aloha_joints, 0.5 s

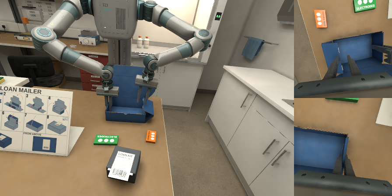R joints 68 11 -114 95 -117 66 95, 467 14 811, 0 0 -100, 0 -100 0, 8. L joints 69 49 -101 114 -110 66 67, 473 227 900, -5 -12 -99, -3 -99 12, 36. Torso joints 878. Base. Camera 1227 205 1388, -85 6 -52, 1 100 9
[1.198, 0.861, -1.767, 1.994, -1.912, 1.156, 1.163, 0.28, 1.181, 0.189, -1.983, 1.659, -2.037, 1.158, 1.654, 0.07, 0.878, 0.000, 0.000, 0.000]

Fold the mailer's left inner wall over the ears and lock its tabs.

[0.972, 0.663, -1.480, 1.480, -1.110, 1.017, 0.317, 0.20, 1.175, 0.193, -1.986, 1.658, -2.047, 1.149, 1.655, 0.05, 0.878, 0.000, 0.000, 0.000]
